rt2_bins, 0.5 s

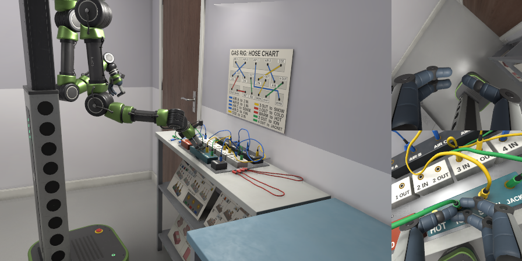R 519 -408 895, 61 -16 -77, -41 -90 -14, 0, tips 0 -8 127, 12 13 132, -12 -5 127. L 358 341 1058, 11 33 -94, 48 -84 -24, 16, tips 0 17 130, 12 -16 131, -12 -16 130. Base. Camera -301 -1566 1334, 54 80 -24, 83 -55 3

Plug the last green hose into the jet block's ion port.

0 129 128 127 129 128 128 255 128 128 128 128 128 127 128 128 128 128 128 128 128 128 128 222 128 128 128 128 128 128 128 128 128 128 128 128
